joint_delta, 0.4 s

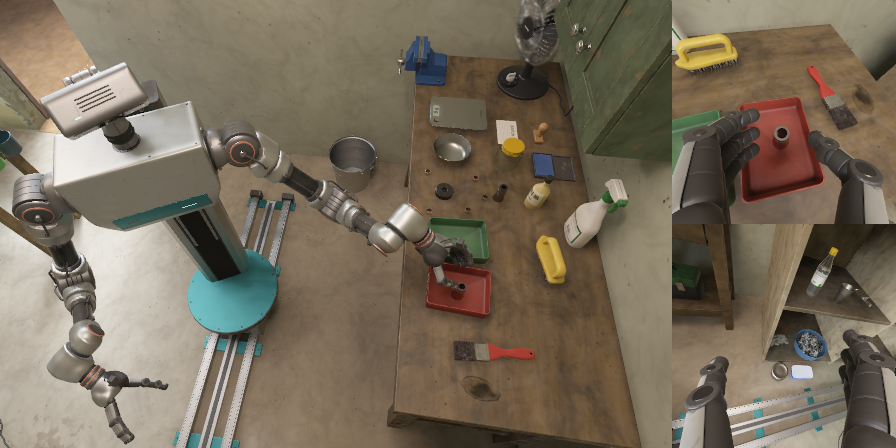R joints 0 18 -10 125 38 -63 49, 572 -200 1, 66 54 -52, 74 -58 34, 126, tips 0 -75 145, 23 74 147, 0 74 147, -23 74 147. L joints 17 37 19 104 9 -87 117, 551 722 139, 54 51 -67, 69 -72 0, 55, tips 0 37 145, 23 -36 146, 0 -36 146, -23 -36 146. Torso joints 719. Base. Camera 877 281 1172, -49 15 -86, 34 94 -3

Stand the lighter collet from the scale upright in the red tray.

R500500500500500499500500 L461483524608462487506501t500500500i500500500m500500500r500500500 B500500500
